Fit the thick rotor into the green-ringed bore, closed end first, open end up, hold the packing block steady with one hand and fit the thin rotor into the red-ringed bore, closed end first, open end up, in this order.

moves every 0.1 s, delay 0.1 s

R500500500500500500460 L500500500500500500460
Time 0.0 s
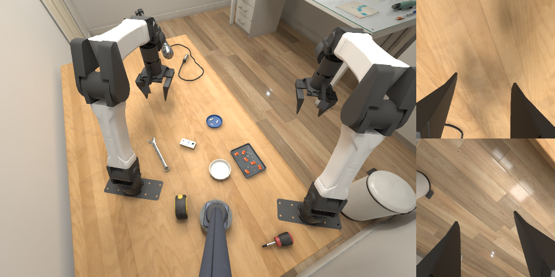C558 R597634360499600497401500513074 L450635381500600498401500514073

R492500496500500500460 L500500500500500500460
R480501490500499500460 L500500500500500500460
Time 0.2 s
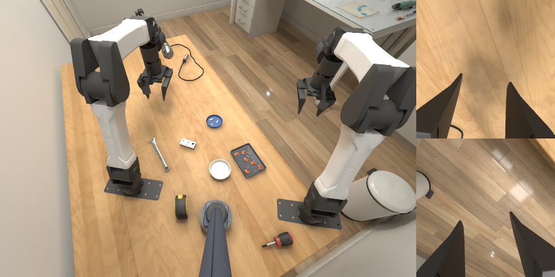C558 R595634359499600497401499513032 L450635381500600498401500514030

R465503482500499500472 L499500500500500500472
R453505478501498500500
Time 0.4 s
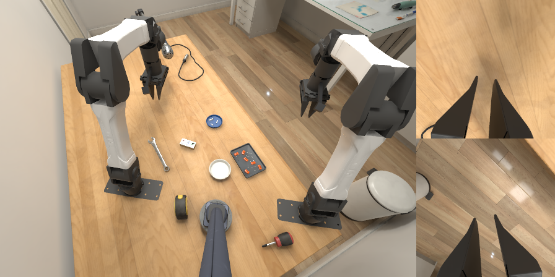C558 R589634356499600497401499512015 L449635381500600498401500514013

R448505476501497500500
R447506474501497499500
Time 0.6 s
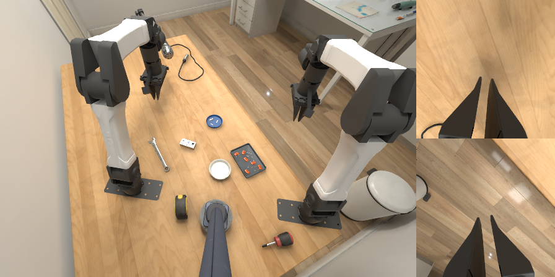C558 R576636351499600497400499510015 L450635381500600498401500514013

R448504473501497499500 L500500500
R448502473501497500500
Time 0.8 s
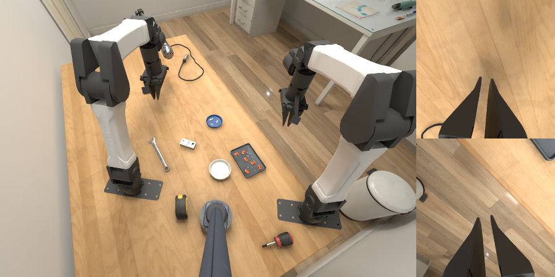C558 R565637345499600498400500507015 L450635381500600498401500514013

R449502474501497500500 L501499493501501500500
R449503474501497499500 L505498483501503500500
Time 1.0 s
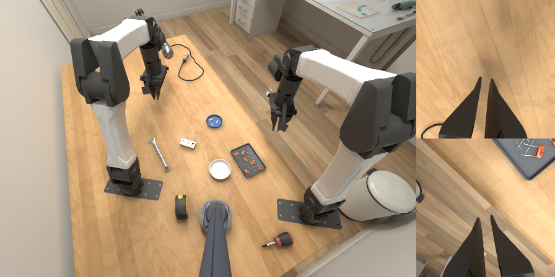C558 R557637341499600498400499506015 L450635380500600498401500515013

R448504475501496499500 L518499478502505500500
R446503475501496500500 L537502481503507500500
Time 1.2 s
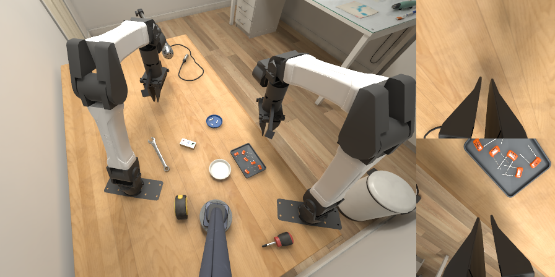C558 R544638335500600500400500503015 L455635375500600499402500518013

R446503474500496500500 L549504487503508500500
R446504472500497499500 L552505492503508500500
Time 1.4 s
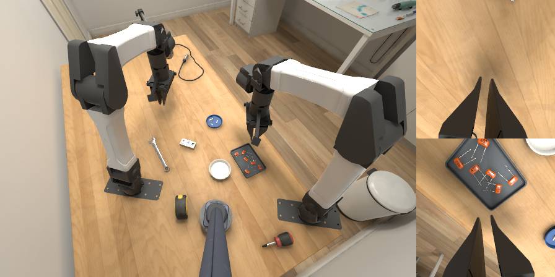C558 R533638330499600499400499500015 L465636373500600502403500525013

R449505474500497499500 L551505496503507500500
R452505476500497499500 L554505500503506500500
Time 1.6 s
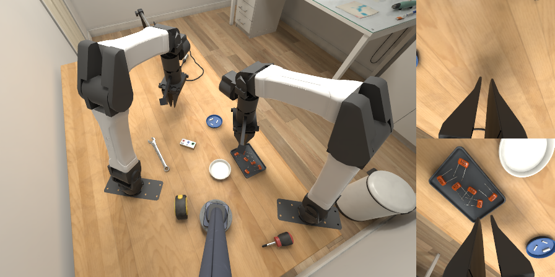C558 R525639326500600499400500499015 L473637372501600503404500528013

R458505480 L555505501503506500500
R464505482501498500500 L553507499502506500500
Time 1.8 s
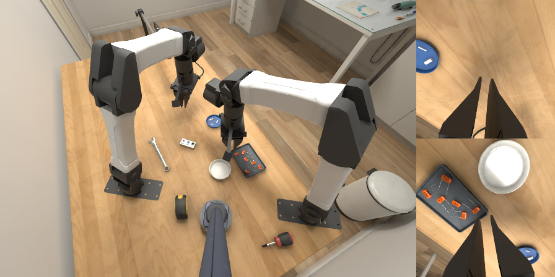C558 R515640321500600500400500497015 L486638372501600506406499533013

R472504485 L550509497502506500500
R480502489 L546511498502506499500
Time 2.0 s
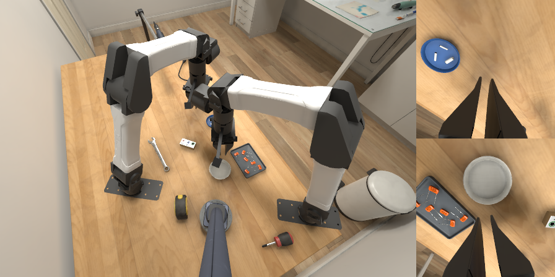C558 R510641318500600500400500496015 L496640372502600507407499537013

R488501494 L539511499502506499500
R494501498 L532511501502505500500
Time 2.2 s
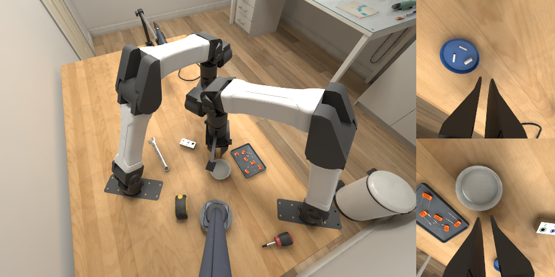C558 R508641317500600500400500496015 L504642372503600508409500541013

L524511501501504500500
L516511501501503499500
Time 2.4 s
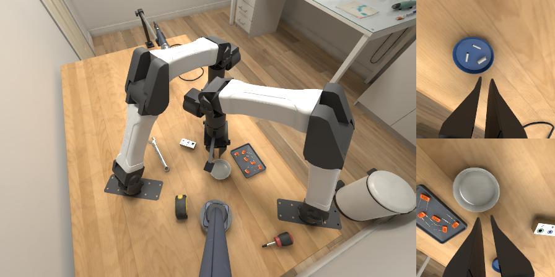C558 R508641317500600500400500496015 L508644372504600509410500543013

L509509501
R500500499
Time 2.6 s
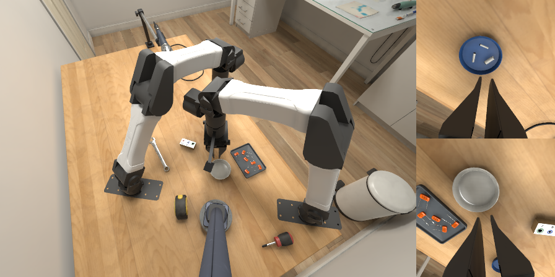C558 R508641317500600500400500496015 L509645372505599509410500544013

hold
hold
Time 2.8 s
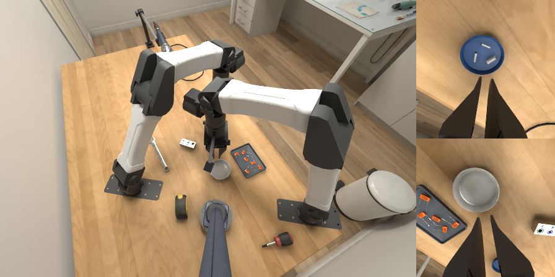C558 R508641317500600500400500496015 L509645372505599509410500544013

L501503500500502500500
R503500498500500500500 L501506500501507499500
R507500495500500501500 L500509500502513497500
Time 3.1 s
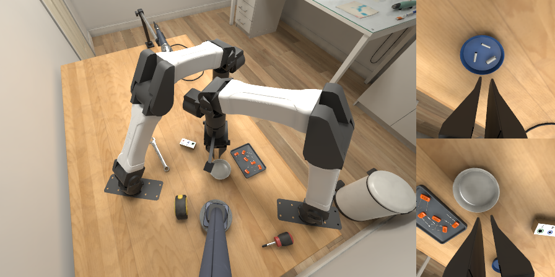C558 R508641317500600500400500496015 L509645373505599510411500545013

R509499492500500502500 L499508499503517495500
R508498493501500503500 L500504499504520494500
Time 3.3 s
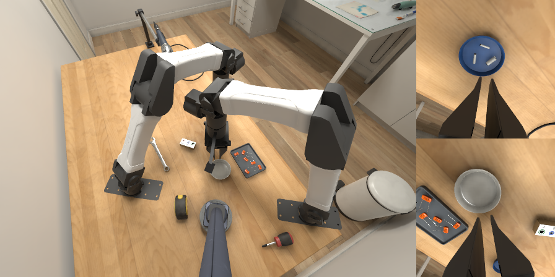C558 R510641316499600500400499497015 L509649373509599510418502557013

R507498495501500504500 L501502500505520494500
R506499495 L501502501505520494500
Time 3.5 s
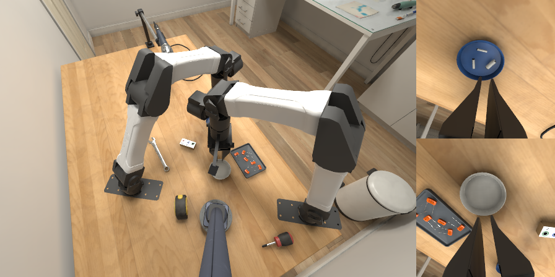C558 R511641314496600501400496497015 L509649373515598512426503567013

R505499496500501502500 L501503500504520494500
R504499498 L500503500504520494500
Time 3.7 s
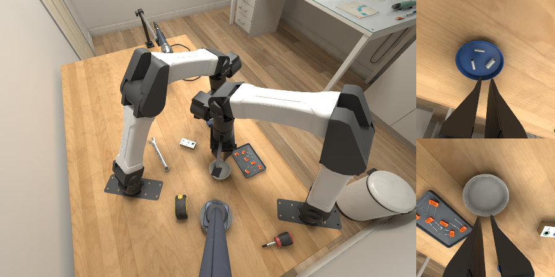C558 R512641314495600501400495497015 L509650373520597512436504577013

L499505501504520494500
R501499499 L498506501504519494500
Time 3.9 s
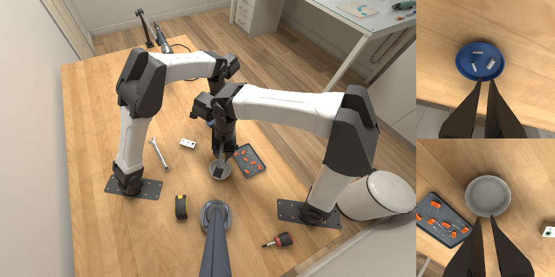C558 R513641313495600501400495497015 L509651373524596512445504583013

L499508501504515495500
L499508500503510496500
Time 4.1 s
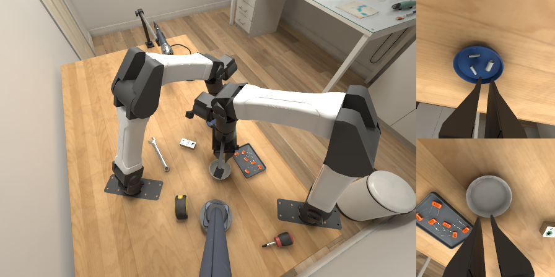C558 R513641313495600501400495497015 L508653373530595511458503591013

R500499500500500501500 L499505500
L499501501501502499500
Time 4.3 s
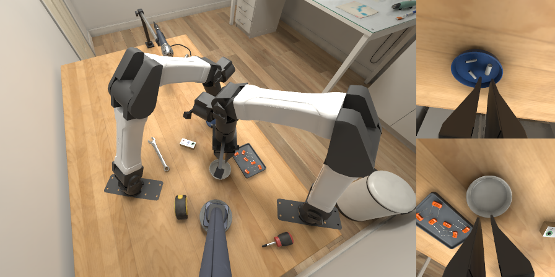C558 R513641313495600501400495497015 L508654373532594510461503592013

L500499501
hold
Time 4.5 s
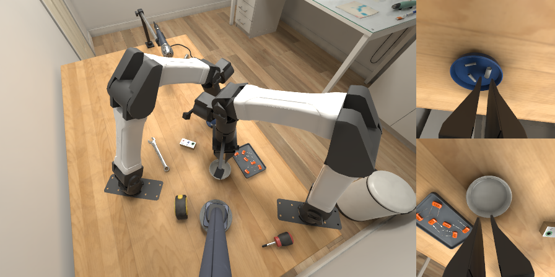C558 R513641313495600501400495497015 L508655373532594510462503593013

L499499501500500499500
L501503501
L503507500500501500500
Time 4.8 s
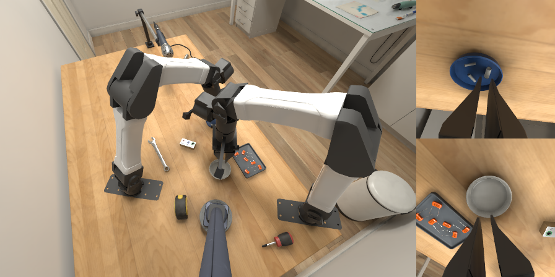C558 R513641313495600501400495497015 L509655373532594510462503593013

L502510501
L501512500499501501500
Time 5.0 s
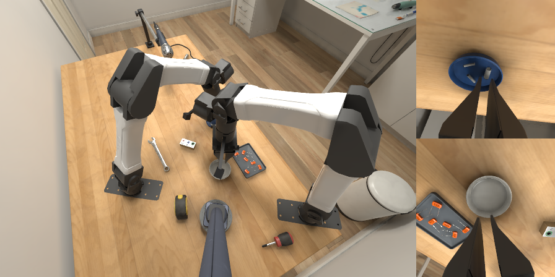C558 R513641313495600501400495497015 L509657373532594510463503593013

L500510499
hold
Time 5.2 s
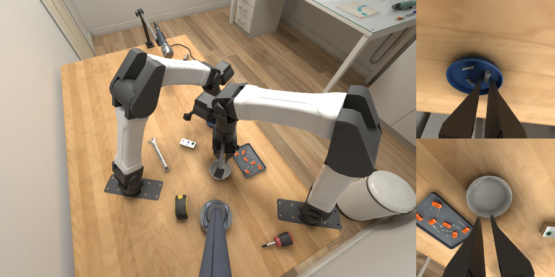C558 R513641313495600501400495497015 L509658373532594510463503593013

hold
L500505498499501500487
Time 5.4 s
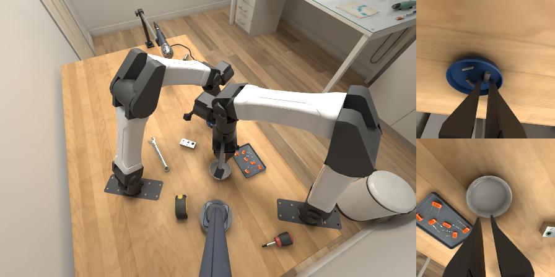C558 R513641313495600501400495497015 L509658373532594510463503593013

hold
hold
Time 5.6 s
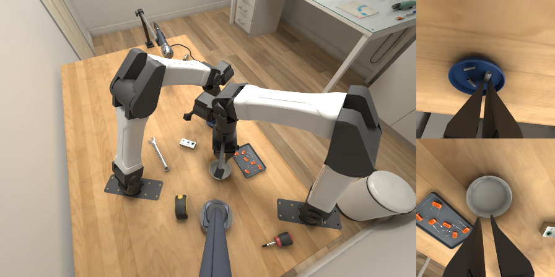C558 R513641313495600501400495497015 L509658373533594510463503593006

hold
R496497502502501501500 L498501497499500501500
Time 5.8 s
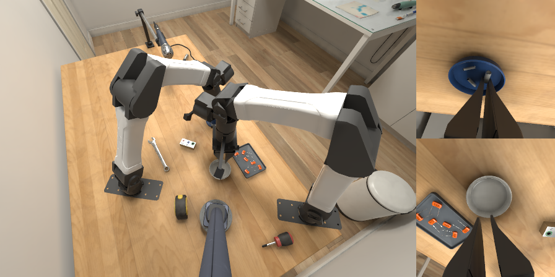C558 R513641313495600501400495497015 L509658373533594510463503593006

R490494506504504503500 L495494494498498500500
R484491511507507504500 L491489491495494499500
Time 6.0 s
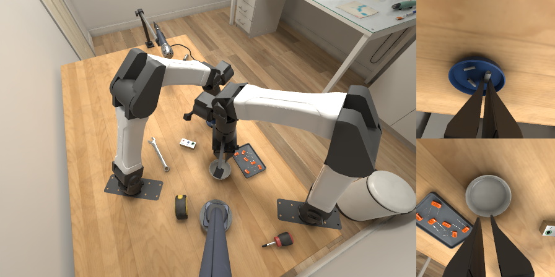C558 R512640314494600503400494499015 L509657373532594509462504592006

R479488513509508505500 L489486489491490498500
R476486513511509506500 L485488488488484496500
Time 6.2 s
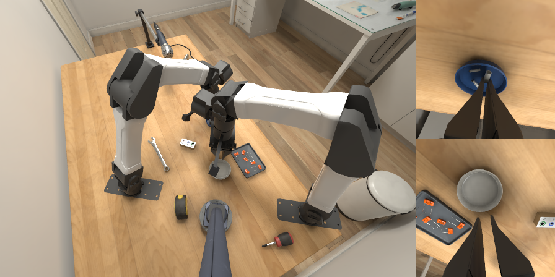C558 R508638317491599509401491504015 L507655370533594506457510590006

R473486515513512507500 L481490484485479495500
R473486515515514507500 L480491481483476495500
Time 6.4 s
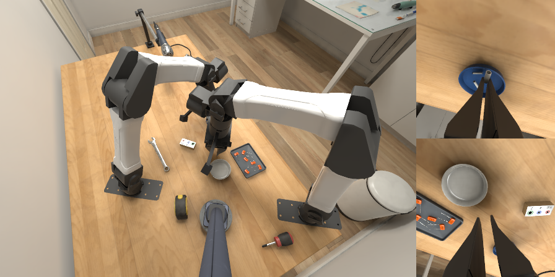C558 R503636319488598519402486511015 L503653367535594501445520581006

R473484514516514508500 L481491480482475495500
R474484513516514509500 L482491481481475494500
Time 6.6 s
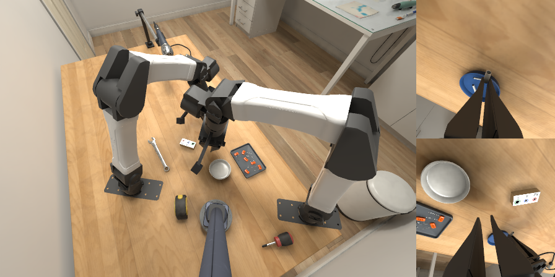C558 R496632323486593533405478521015 L498651363540592494430534563006

R475485512516514509500 L482489483481475494500
R476485513516514508500 L483487486481475494500
